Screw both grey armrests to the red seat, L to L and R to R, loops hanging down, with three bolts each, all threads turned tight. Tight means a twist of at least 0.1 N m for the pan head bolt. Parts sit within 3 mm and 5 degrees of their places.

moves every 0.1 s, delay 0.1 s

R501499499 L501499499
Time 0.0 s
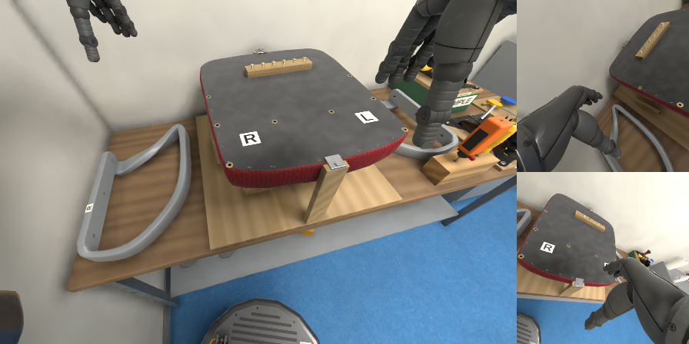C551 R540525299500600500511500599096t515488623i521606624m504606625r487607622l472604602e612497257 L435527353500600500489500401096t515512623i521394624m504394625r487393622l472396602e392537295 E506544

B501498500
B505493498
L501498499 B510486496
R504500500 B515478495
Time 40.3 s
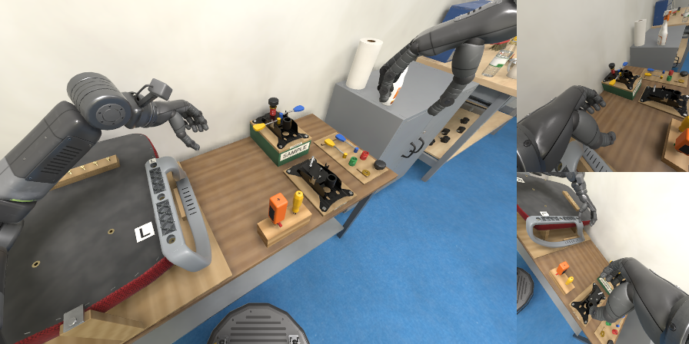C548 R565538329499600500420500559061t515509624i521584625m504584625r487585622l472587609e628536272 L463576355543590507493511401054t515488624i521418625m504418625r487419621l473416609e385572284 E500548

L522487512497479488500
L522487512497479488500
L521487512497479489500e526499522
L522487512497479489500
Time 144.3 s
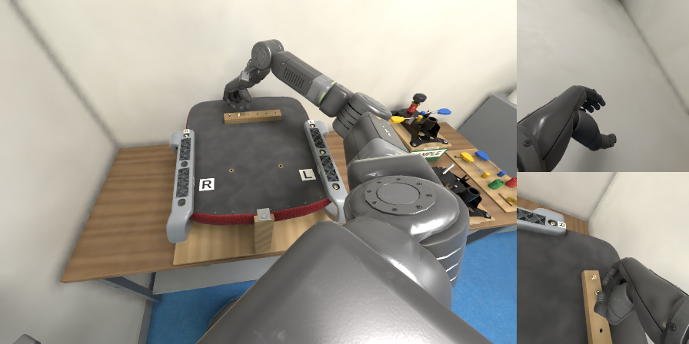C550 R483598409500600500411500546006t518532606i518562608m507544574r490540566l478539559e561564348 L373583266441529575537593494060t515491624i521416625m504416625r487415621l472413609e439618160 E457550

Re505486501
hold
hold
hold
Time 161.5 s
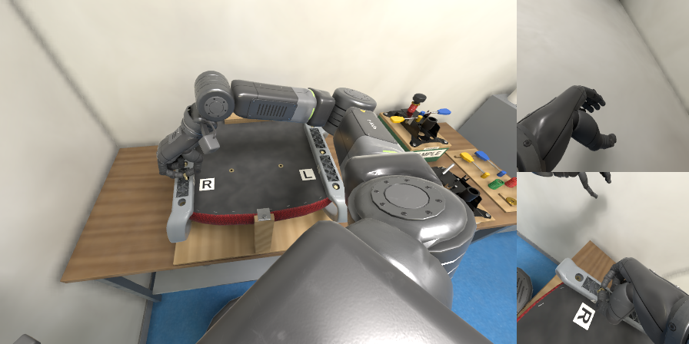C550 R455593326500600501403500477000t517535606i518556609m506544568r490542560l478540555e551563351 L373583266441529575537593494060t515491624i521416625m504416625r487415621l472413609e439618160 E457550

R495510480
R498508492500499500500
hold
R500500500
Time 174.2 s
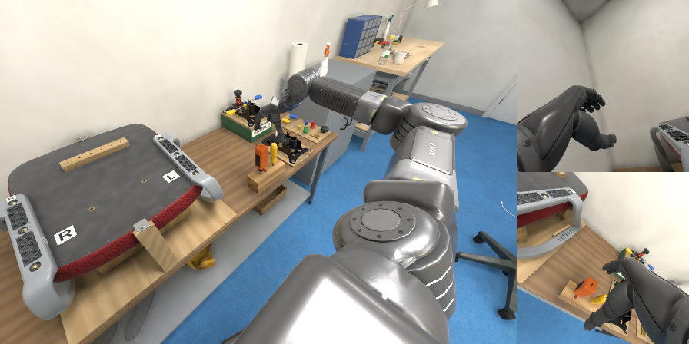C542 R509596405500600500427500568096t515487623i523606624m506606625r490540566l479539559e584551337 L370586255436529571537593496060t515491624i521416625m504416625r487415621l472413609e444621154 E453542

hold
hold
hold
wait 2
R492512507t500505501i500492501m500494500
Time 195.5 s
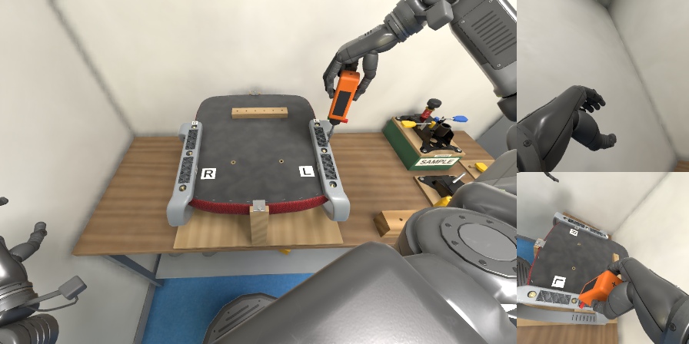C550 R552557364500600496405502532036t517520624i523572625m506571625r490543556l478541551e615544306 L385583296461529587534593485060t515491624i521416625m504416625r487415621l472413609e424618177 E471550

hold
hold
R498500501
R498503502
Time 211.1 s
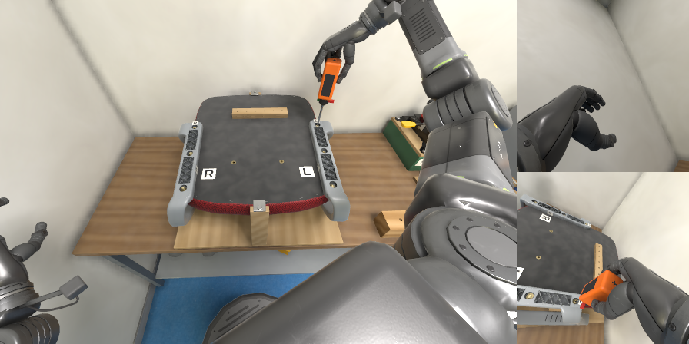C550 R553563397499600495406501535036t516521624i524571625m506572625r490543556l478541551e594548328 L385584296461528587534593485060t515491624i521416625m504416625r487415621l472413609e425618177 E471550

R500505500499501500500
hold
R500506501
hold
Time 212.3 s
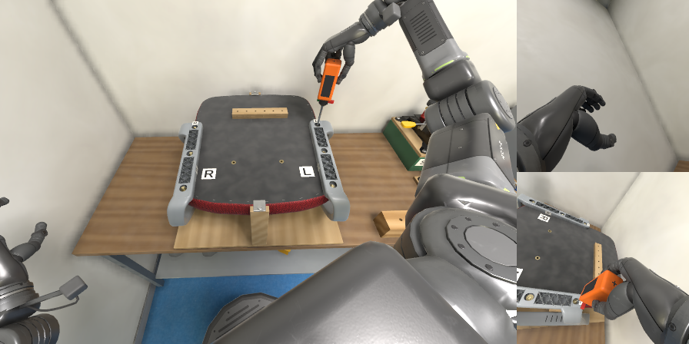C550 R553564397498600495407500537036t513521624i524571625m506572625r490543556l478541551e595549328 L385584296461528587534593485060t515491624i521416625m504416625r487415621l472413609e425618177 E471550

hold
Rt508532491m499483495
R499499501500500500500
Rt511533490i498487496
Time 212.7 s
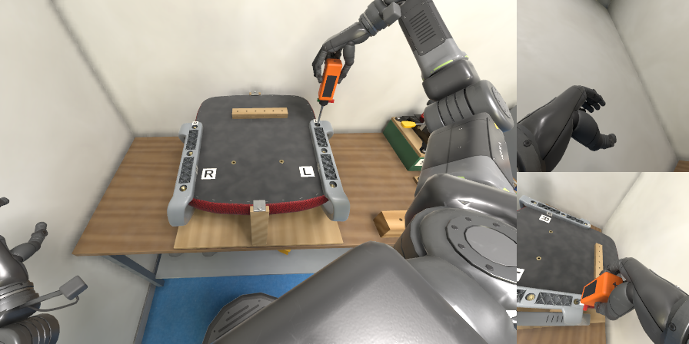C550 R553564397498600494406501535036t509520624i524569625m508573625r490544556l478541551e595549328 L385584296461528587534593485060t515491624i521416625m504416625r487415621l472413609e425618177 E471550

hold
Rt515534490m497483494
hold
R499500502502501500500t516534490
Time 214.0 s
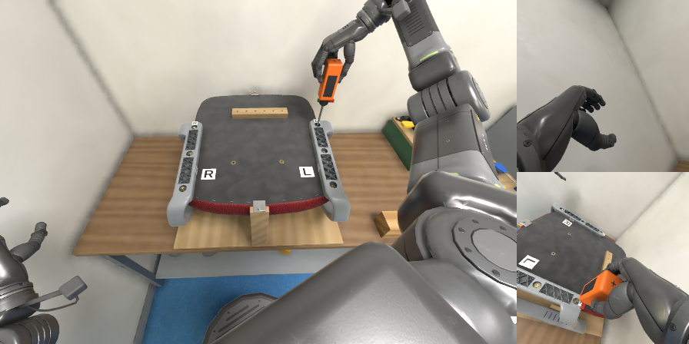C550 R553564397500600494401500510036t517520624i523571625m506572625r490543556l478541551e587547332 L385584296461529587534593485060t515491624i521416625m504416625r487415621l472413609e425618177 E471550

R499499500500490500500
R498499500500492500500t506533489m499485495
hold
hold
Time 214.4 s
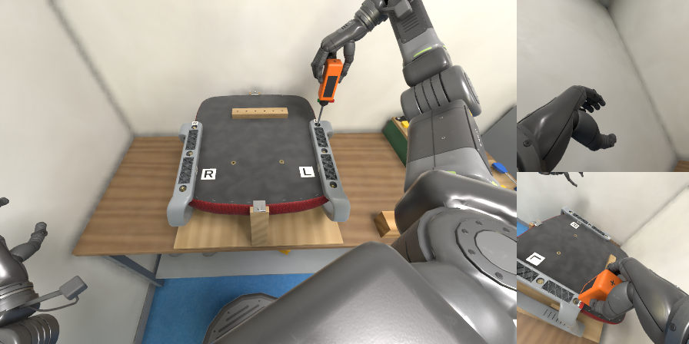C550 R553564397500600494400500499036t521520624i523571625m506570625r490543556l478541551e584545334 L385584296461529587535593485060t515491624i521416625m504416625r487415621l472413609e425618177 E471550

Rt502533489m500487495
R500498499
R500498499500499500500
R499496499500496500500t501533489
R499492499
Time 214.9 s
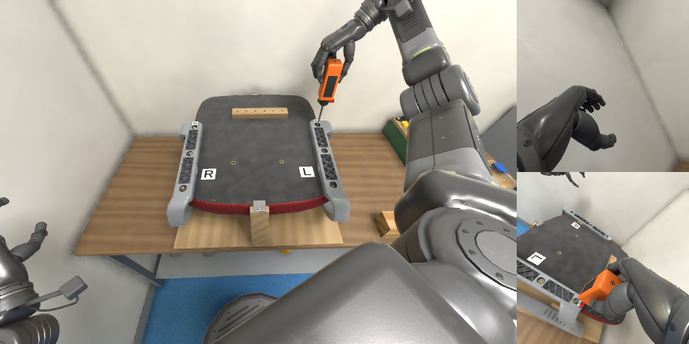C550 R553563397500600494400500498036t520520624i523572625m506571625r490543556l478541551e584545334 L385584296461529587535593485060t515491624i521416625m504416625r487415621l472413609e425618177 E471550

R499486499500498500500
R498476499t500533489
R495470496501501499500
R483476488501505499500t499533489
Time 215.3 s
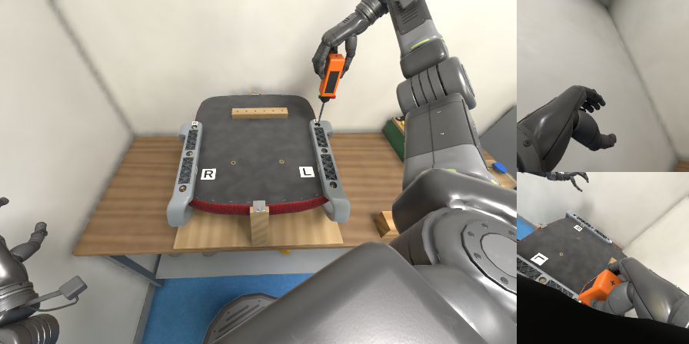C550 R553559397500600494400500495036t520520624i523572625m505571625r490543556l478541551e580541336 L385584295461529587534593485060t515491624i521416625m504416625r487415621l472413609e425618177 E471550

R470487479500509500500
R461494473500512500500e524518487
R457496469500514500500e523513487
R454498467499515500500t500532490m500486495
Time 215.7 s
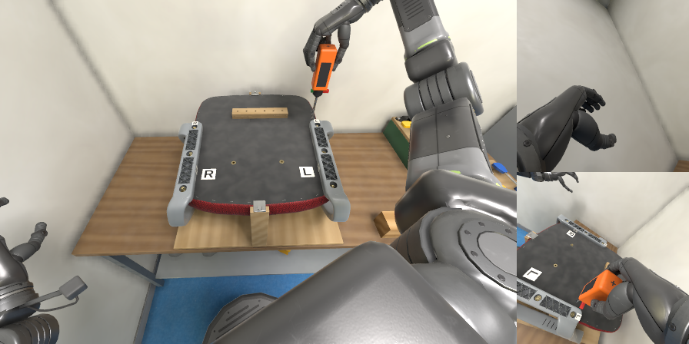C550 R542552390501600495400501506036t518520624i523572625m505571625r490543556l478541551e586545333 L385584296461529587534593485060t515491624i521416625m504416625r487415621l472413609e425618177 E471550

R452499467499515501500
R453498468500514501500
R454498469500514500500
R454498468500515500500
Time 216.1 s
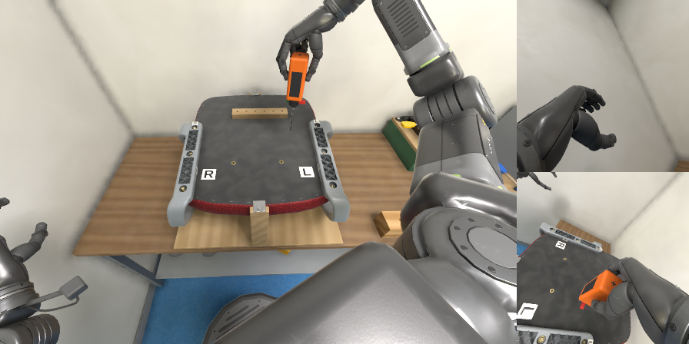C550 R523553377500600495404501527036t516520624i523571625m506571625r490543556l478541551e590548331 L385584296461529587534593485060t515491624i521416625m504416625r487415621l472413609e425618177 E471550

R454499468500515500500
R454498468500514501500e485497509
R453498469500515501500e477493512
R454498469499515500500
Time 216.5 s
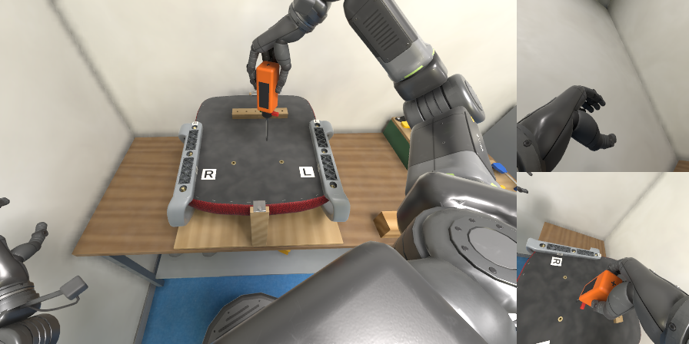C550 R504552363499600495411501547036t516520624i523571625m506571625r490543556l478541551e586548333 L385584296461529587535593485060t515491624i521416625m504416625r487415621l472413609e425618177 E471550

R453497468499515500500t500532490i500484496
R454499469500514500500
R454498468500514500500
R455498468500515501500
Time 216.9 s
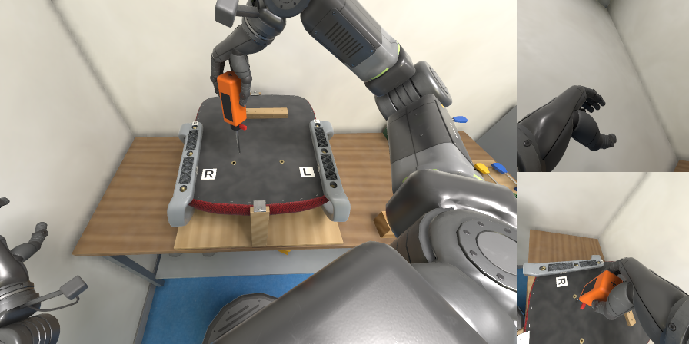C550 R485553350498600495423501564036t515521624i524571625m506572625r490543556l478541551e571545340 L385584296461529587535593485060t515491624i521416625m504416625r487415621l472413609e425618177 E471550

R455498468500515501500
R455498468500514500500e445479503
R455498468500514500500t504532490i498485496m499484494e449465497
R461502473500513500500e461465494
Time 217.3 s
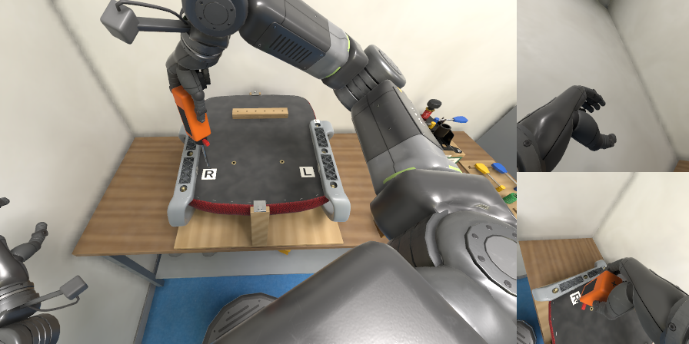C550 R465553337497600496438501579036t513521624i525571625m506572625r490543556l478541551e549539343 L385584296461529587535593485060t515491624i521416625m504416625r487415621l472413609e425618177 E471550

R470508479500510500500e465479493
R483511488500506500500e479496497
R494511496e493503500
R501507500
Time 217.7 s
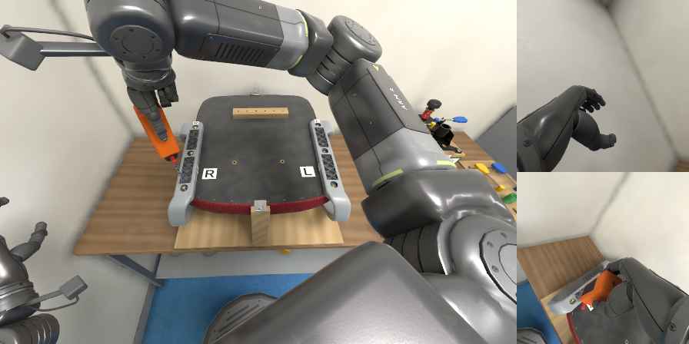C550 R452556328497600497451501587036t514521624i524571625m506572625r490543556l478541551e535529341 L385584296461529587535593485060t515491624i521416625m504416625r487415621l472413609e426618177 E471550

R503501500499500501500
hold
Rt505532490
hold
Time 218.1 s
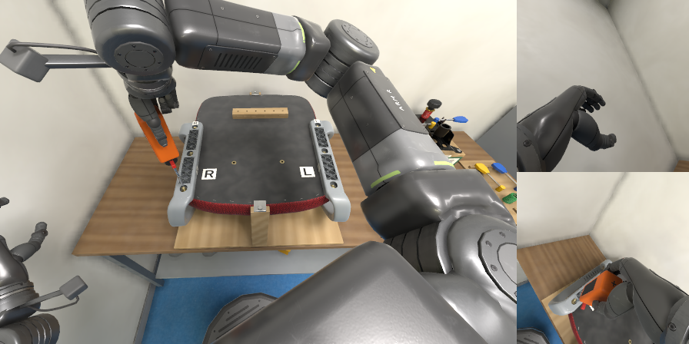C550 R452558328496600496451501587036t514521624i524571625m506572625r490543556l478541551e535530341 L385584296461529587535593485060t515491624i521416625m504416625r487415621l472413609e425618177 E471550

hold
hold
hold
hold
R502499501
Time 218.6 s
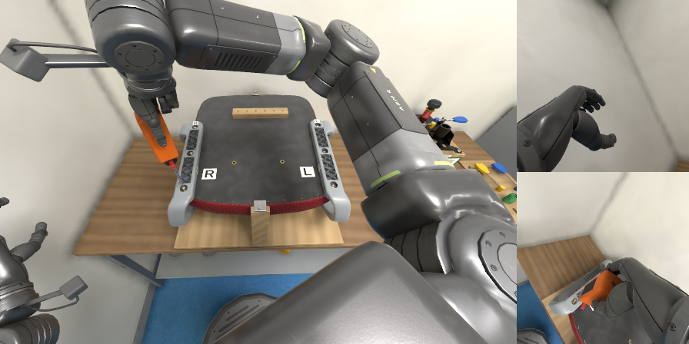C550 R452558328496600496451501587036t516520624i524571625m506572625r490543556l478541551e535531341 L385584296461529587535593485060t515491624i521416625m504416625r487415621l472413609e425618177 E471550

R503499501
hold
hold
hold
R497500502
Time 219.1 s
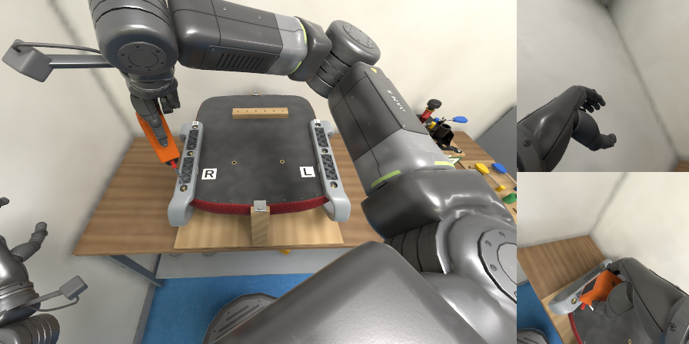C550 R453558328496600496451501587036t516520624i524571625m506572625r490543556l478541551e536531341 L385584296461529587535593485060t515491624i521416625m504416625r487415621l472413609e425618177 E471550

R495502504
R496503503
R499503501
hold
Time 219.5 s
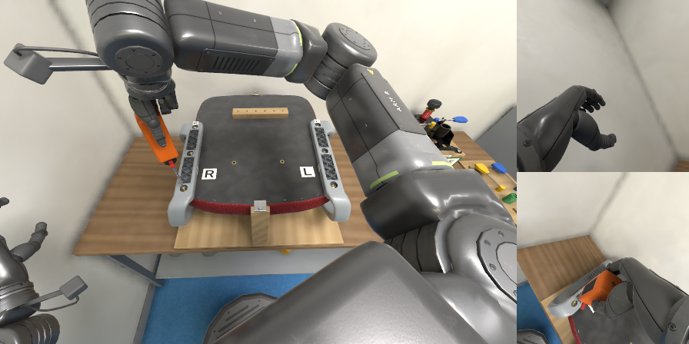C550 R451560329496600496451502587036t516520624i524571625m506572625r490543556l478541551e535532341 L385584296461529587535593485060t515491624i521416625m504416625r487415621l472413609e426618177 E471550

hold
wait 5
R501500499
R500501499
R500503499
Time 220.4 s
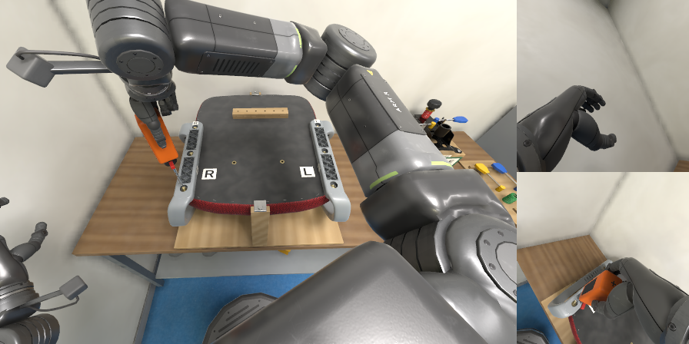C550 R451560329496600496451501587036t516520624i524571625m506572625r490543556l478541551e535532341 L385584296461529587535593485060t515491624i521416625m504416625r487415621l472413609e425618177 E471550

R500504499
R501503500
hold
R502498499
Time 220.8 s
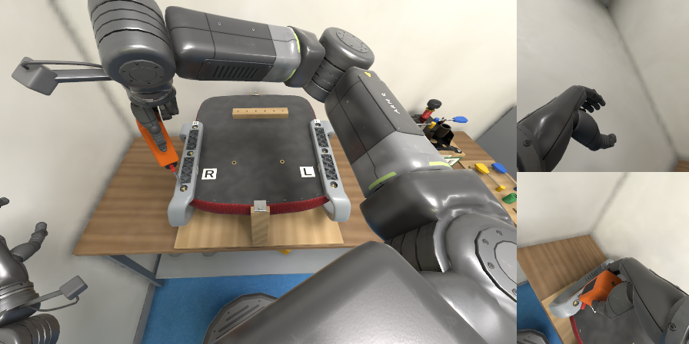C550 R451562329496600496451501587036t516520624i524571625m506572625r490543556l478541551e535533341 L385584296461529587535593485060t515491624i521416625m504416625r487415621l472413609e426618177 E471550

R502498498
R502498498
R503498498
R503498498
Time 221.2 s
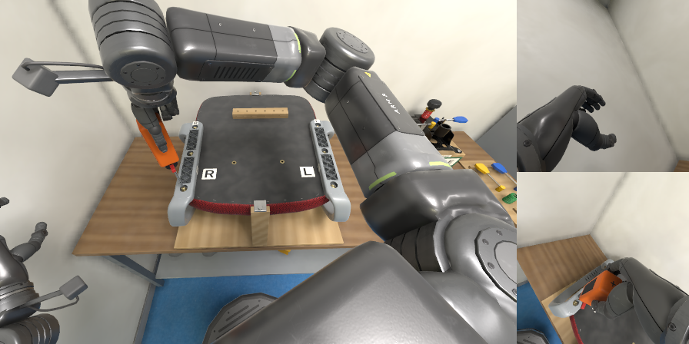C550 R451562328496600496451501587036t516520624i524571625m506572625r490543556l478541551e535533341 L385584296461529587535593485060t515491624i521416625m504416625r487415621l472413609e425618177 E471550

R502498498
hold
hold
hold
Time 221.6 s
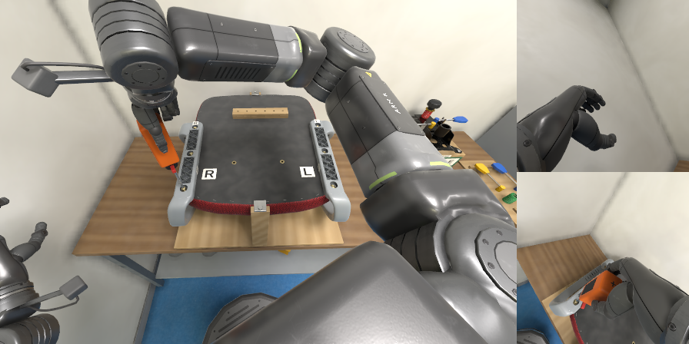C550 R451562328496600496451501587036t516520624i524571625m506572625r490543556l478541551e535533341 L385584296461529587535593485060t515491624i521416625m504416625r487415621l472413609e425618177 E471550

R501499500
hold
hold
R502494500
R502490500
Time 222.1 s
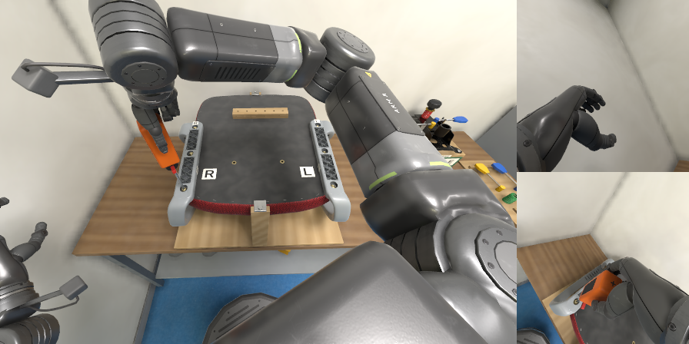C550 R451562328496600496451501587036t516520624i524571625m506572625r490543556l478541551e535533341 L385584296461529587535593485060t515491624i521416625m504416625r487415621l472413609e425618177 E471550

R501487500
R501488499
hold
R501496500
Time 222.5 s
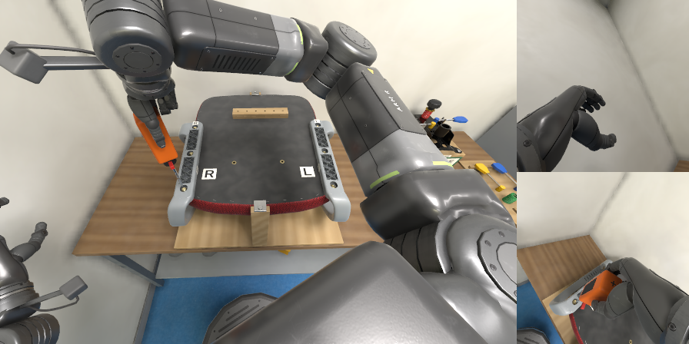C550 R452558328496600496451502587036t516520624i524571625m506572625r490543556l478541551e534531341 L385584296461529587535593485060t515491624i521416625m504416625r487415621l472413609e425618177 E471550

hold
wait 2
Rt502533489i498484495m500485495
hold
hold
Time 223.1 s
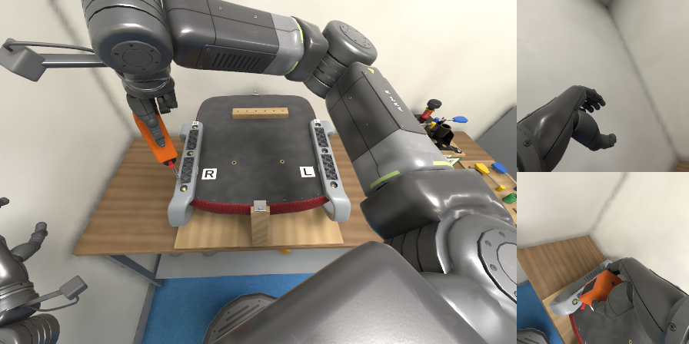C550 R452558328496600496451501587036t516520624i524571625m506572625r490543556l478541551e534531341 L385584296461529587535593485060t515491624i521416625m504416625r487415621l472413609e425618177 E471550

R500501501
R500504501
R501506501
R501506500
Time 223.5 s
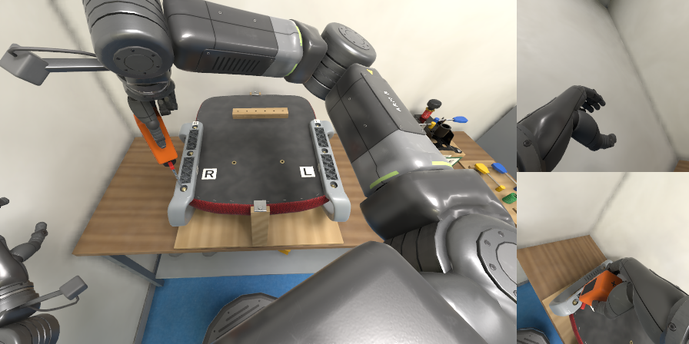C550 R451559328496600496451501587036t515520624i524571625m507572625r490543556l478541551e534531341 L385584296461529587535593485060t515491624i521416625m504416625r487415621l472413609e425618177 E471550

R501506500
R501505500
hold
hold
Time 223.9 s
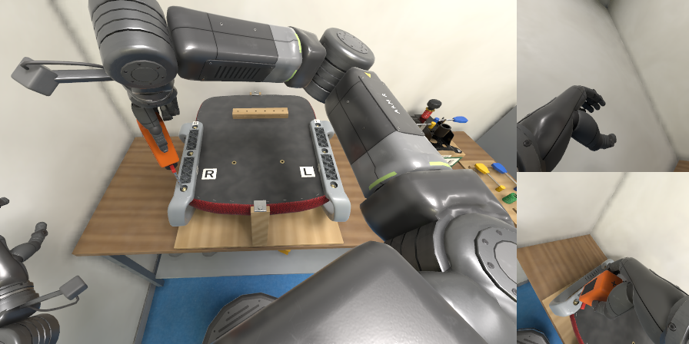C550 R451562328496600496451501587036t515520624i524571625m507572625r490543556l478541551e535533341 L385584296461529587535593485060t515491624i521416625m504416625r487415621l472413609e425618177 E471550

R501500500
hold
hold
Rt504533489i498484496
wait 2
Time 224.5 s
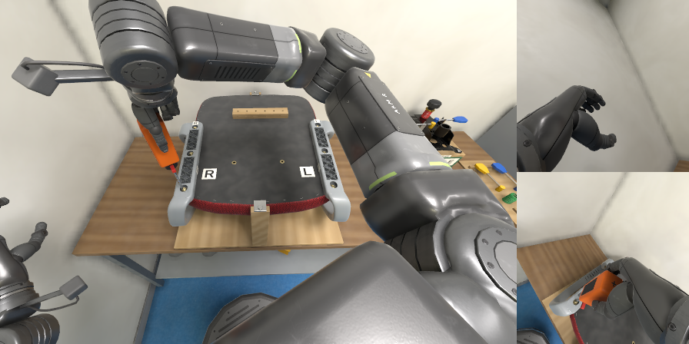C550 R451562328496600496451501587036t515520624i524571625m507572625r490543556l478541551e535533342 L385584296461529587535593485060t515491624i521416625m504416625r487415621l472413609e425618177 E471550

R501498500
R501496500
R502496501
R503497501
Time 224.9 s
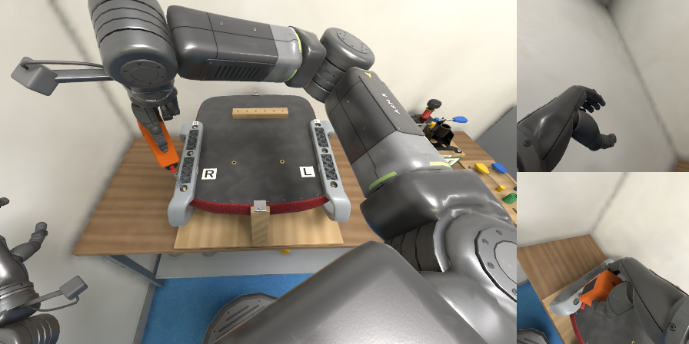C550 R451562328496600496451502587036t516521624i524571625m507572625r490543556l478541551e535533341 L385584296461529587535593485060t515491624i521416625m504416625r487415621l472413609e425618177 E471550

R503500501
R502501500
R502501500
hold
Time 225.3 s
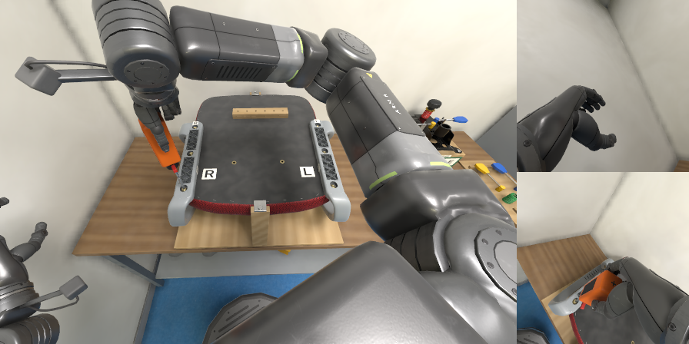C550 R452562328496600496451502587036t516521624i524571625m507572625r490543556l478541551e535533342 L385584296461529587535593485060t515491624i521416625m504416625r487415621l472413609e425618177 E471550

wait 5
R501500500
R501502500
R501505500500501500500
R501506500
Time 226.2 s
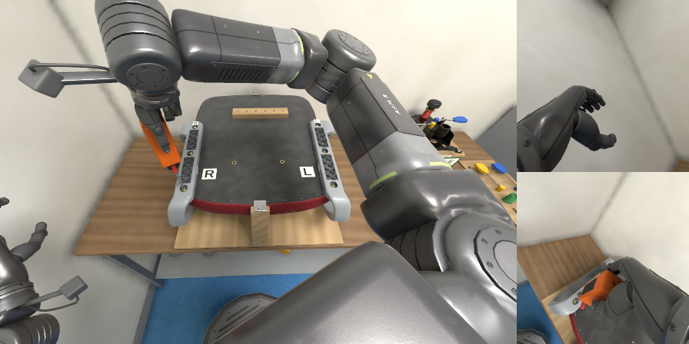C550 R452562328496600496451501587036t516521624i524571625m507572625r490543556l478541551e536534342 L385584296461529587535593485060t515491624i521416625m504416625r487415621l472413609e425618177 E471550

hold
hold
hold
hold
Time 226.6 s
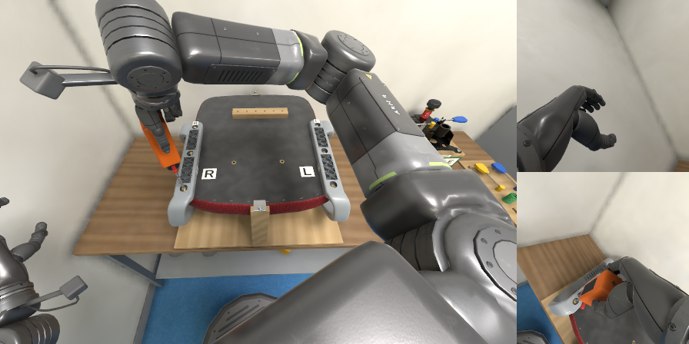C550 R452563329495600497452501588036t516521624i524571625m507572625r490543556l478541551e535534342 L385584296461529587535593485060t515491624i521416625m504416625r487415621l472413609e425618177 E471550

R501505500500501499500
R501506500
hold
hold
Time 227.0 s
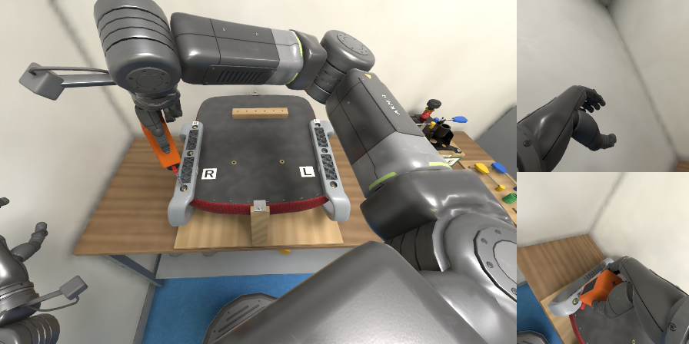C550 R452563329496600497453500588036t516521624i524571625m507572625r490543556l478541551e535534342 L385584296461529587535593485060t515491624i521416625m504416625r487415621l472413609e425618177 E471550

hold
R500505501499501499500
hold
R501505500
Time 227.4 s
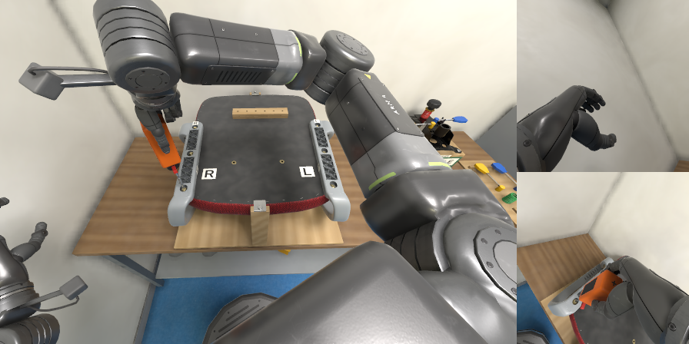C550 R452563329496600497454501589036t516521624i524571625m507572625r490543556l478541551e535534342 L385584296461529587535593485060t515491624i521416625m504416625r487415621l472413609e425618177 E471550

R501506500
hold
hold
R501505500500501499500
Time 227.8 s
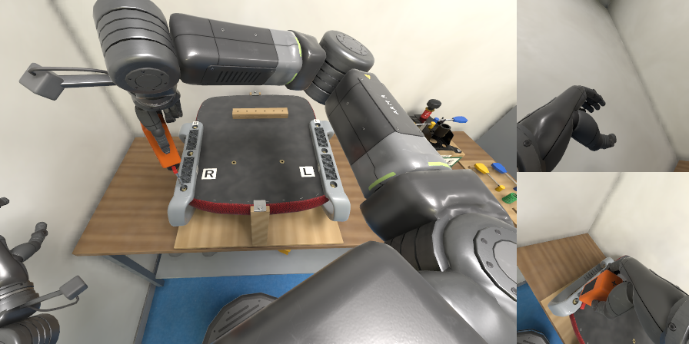C550 R452563329496600497454501589036t516521624i524571625m507572625r490543556l478541551e535534342 L385584296461529587535593485060t515491624i521416625m504416625r487415621l472413609e425618177 E471550

Rt505532489
R500506500
R500506500499500500500
hold
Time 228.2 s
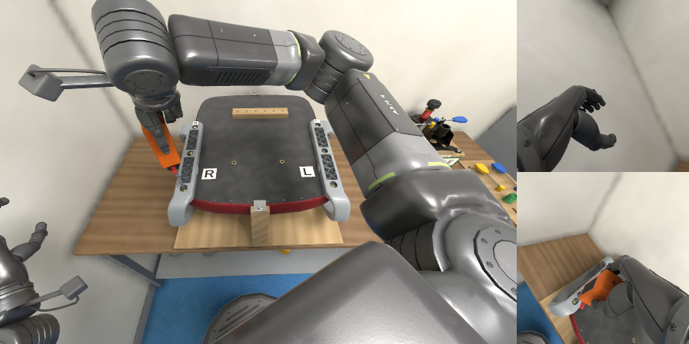C550 R452563329496600497455501589036t518521624i524571625m507572625r490543556l478541551e534534342 L385584296461529587535593485060t515491624i521416625m504416625r487415621l472413609e425618177 E471550

R501505500
R501505500500501499500
Rt502532490
hold
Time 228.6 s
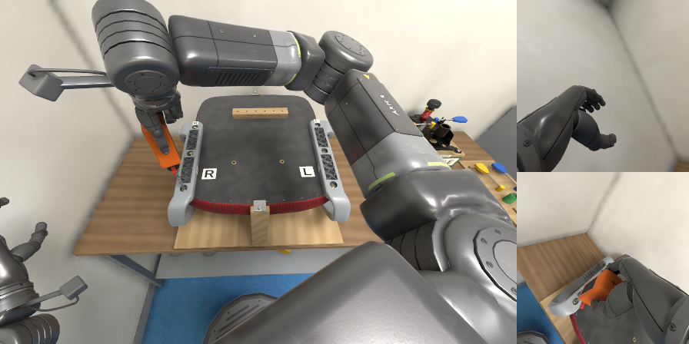C550 R452564329496600497455501590036t518521624i524572625m507572625r490543556l478541551e534534342 L385584296461529587535593485060t515491624i521416625m504416625r487415621l472413609e425618177 E471550

R501506500
hold
hold
R500505500499501499500
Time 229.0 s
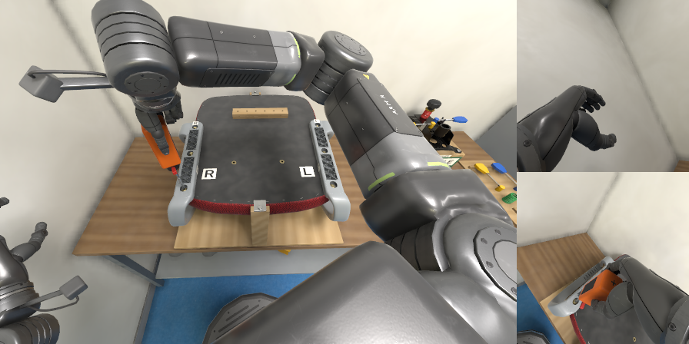C550 R452564329496600497456500590036t518521624i524571625m507572625r490543556l478541551e534534342 L385584296461529587535593485060t515491624i521416625m504416625r487415621l472413609e425618177 E471550

hold
R501506500t501532489
hold
hold
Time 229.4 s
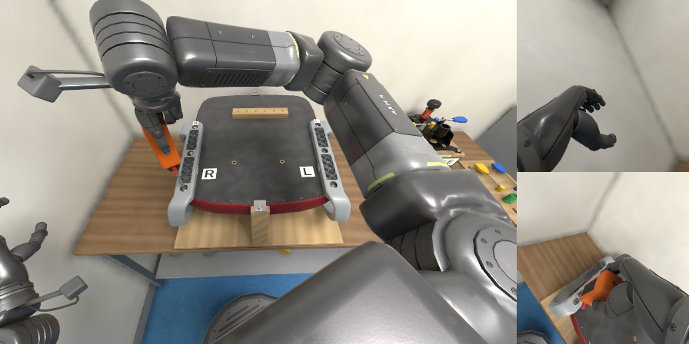C550 R452564328496600497456501590036t514521624i524571625m507573625r490543556l478541551e534534342 L385584296461529587535593485060t515491624i521416625m504416625r487415621l472413609e425618177 E471550

R501505501t507532490i498485496m498483494
R501499501500500500500
Rt511533490
hold
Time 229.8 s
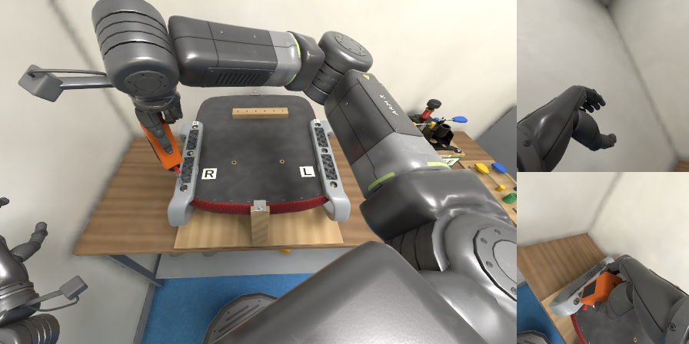C550 R452564328495600497455501589036t509520624i525569625m508573625r490543556l478542551e534534342 L385584296461529587535593485060t515491624i521416625m504416625r487415621l472413609e425618177 E471550

Rt514534489i497488497m497482494
hold
Rt515534489
R501499501500501499500
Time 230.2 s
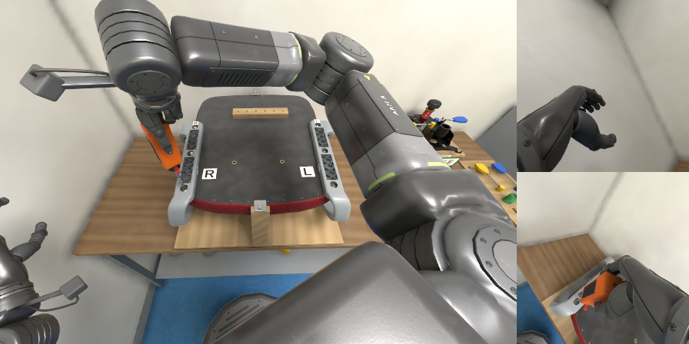C550 R452564328495600497454501589036t511520624i524569625m507573625r490543556l478542551e535535342 L385584296461529587535593485060t515491624i521416625m504416625r487415621l472413609e425618177 E471550

R501499501500495499500
R501499501500489500500t512534488i498486496m499484494
R501499500500486500500
R500498500500487500500t507534489i498485496m500486495
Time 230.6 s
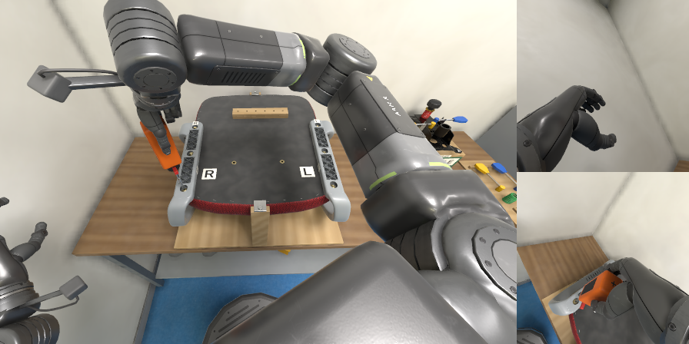C550 R452564328496600496445501583036t518520624i524571625m505571625r490543556l478541551e537535342 L385584296461529587535593485060t515491624i521416625m504416625r487415621l472413609e425618177 E471550

R500498500500492500500
Rt502533489i498483495
hold
Rt499532489
hold
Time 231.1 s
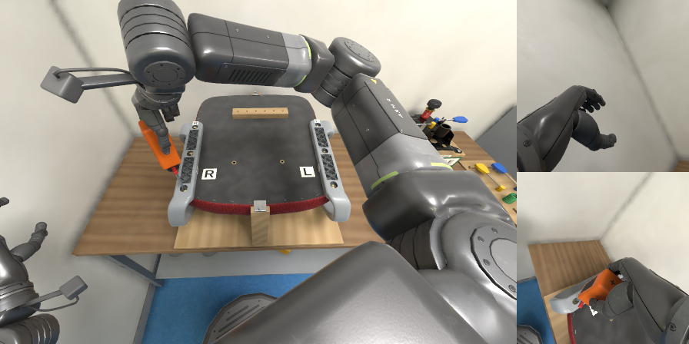C550 R452564328496600496437501577036t522521624i523572625m506571625r490543556l478541551e539537342 L385584296461529587535593485060t515491624i521416625m504416625r487415621l472413609e425618177 E471550

hold
R501497500
R501494500t499532490i499483496
R501488499500499500500
